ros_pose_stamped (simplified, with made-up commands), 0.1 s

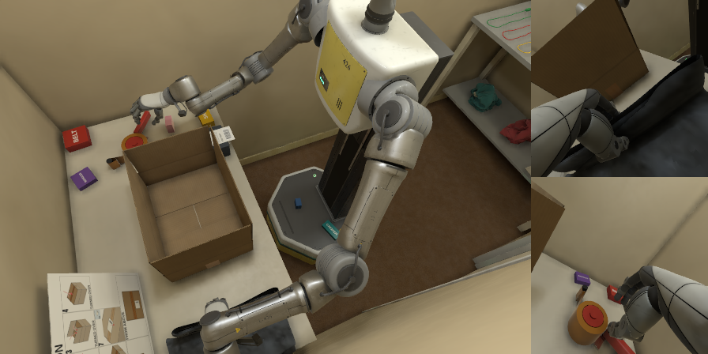R 719 -314 953, 41 -9 -91, 89 -19 42, 40, tips 14 22 134, 25 78 135, 6 79 135, -11 80 132. L 632 453 859, 0 3 -100, -3 100 3, 19, tips 16 -35 132, 23 -70 135, 6 -70 135, -11 -71 131. Base. Camera 565 564 1886, -19 -45 -87, -94 34 2
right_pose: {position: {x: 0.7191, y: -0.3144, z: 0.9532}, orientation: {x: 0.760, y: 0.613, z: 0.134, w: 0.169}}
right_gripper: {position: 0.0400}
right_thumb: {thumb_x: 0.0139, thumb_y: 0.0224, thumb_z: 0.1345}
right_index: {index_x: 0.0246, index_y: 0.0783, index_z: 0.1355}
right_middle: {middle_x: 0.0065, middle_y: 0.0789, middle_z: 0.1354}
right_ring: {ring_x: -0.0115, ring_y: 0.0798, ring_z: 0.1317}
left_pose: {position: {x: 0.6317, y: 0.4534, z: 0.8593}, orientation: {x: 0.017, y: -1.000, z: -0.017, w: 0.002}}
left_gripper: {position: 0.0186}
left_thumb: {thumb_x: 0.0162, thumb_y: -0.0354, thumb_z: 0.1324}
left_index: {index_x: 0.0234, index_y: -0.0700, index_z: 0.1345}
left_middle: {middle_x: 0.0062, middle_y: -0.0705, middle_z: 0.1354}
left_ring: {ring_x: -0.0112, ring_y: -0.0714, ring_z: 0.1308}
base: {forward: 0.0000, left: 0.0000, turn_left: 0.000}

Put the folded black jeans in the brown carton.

right_pose: {position: {x: 0.7190, y: -0.3149, z: 0.9530}, orientation: {x: 0.761, y: 0.612, z: 0.134, w: 0.169}}
right_thumb: {thumb_x: 0.0136, thumb_y: 0.0226, thumb_z: 0.1345}
right_index: {index_x: 0.0246, index_y: 0.0782, index_z: 0.1357}
right_middle: {middle_x: 0.0065, middle_y: 0.0788, middle_z: 0.1346}
right_ring: {ring_x: -0.0115, ring_y: 0.0797, ring_z: 0.1317}
left_pose: {position: {x: 0.6322, y: 0.4499, z: 0.8845}, orientation: {x: 0.017, y: -1.000, z: -0.002, w: -0.001}}
left_gripper: {position: 0.0037}
left_thumb: {thumb_x: 0.0203, thumb_y: -0.0691, thumb_z: 0.1156}
left_index: {index_x: 0.0218, index_y: -0.0487, index_z: 0.1264}
left_middle: {middle_x: 0.0058, middle_y: -0.0559, middle_z: 0.1296}
left_ring: {ring_x: -0.0112, ring_y: -0.0669, ring_z: 0.1296}
